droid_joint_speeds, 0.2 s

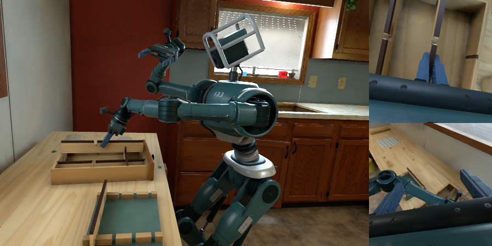R joints 94 45 -30 130 -96 85 29, 366 -99 1260, 70 63 -33, 71 -66 24, 110. L joints 90 -12 -97 62 -118 74 75, 563 -144 879, 53 -4 -85, -8 -100 0, 7. Torso joints 314. Base. Camera 612 1033 1250, -33 -92 -22, -94 32 6

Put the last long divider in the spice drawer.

[0.00, 0.00, 0.00, 0.00, 0.00, 0.00, 0.00, 0.00, -0.13, -0.03, -0.09, -0.07, -0.07, -0.09, 0.03, 1.00, 0.000, 0.000, 0.000, 0.00]
